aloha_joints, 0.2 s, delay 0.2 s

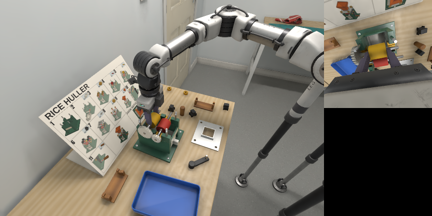R joints 49 95 -97 99 -86 83 -111, 759 -2 142, -1 -1 -100, -34 -94 1, 48. Torso joints 653. Base. Camera 669 437 614, 8 -71 -69, -100 -9 -2
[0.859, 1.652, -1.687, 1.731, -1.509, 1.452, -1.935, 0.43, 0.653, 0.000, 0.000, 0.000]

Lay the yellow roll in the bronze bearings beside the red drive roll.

[0.856, 1.636, -1.706, 1.730, -1.528, 1.435, -1.933, 0.34, 0.654, 0.000, 0.000, 0.000]
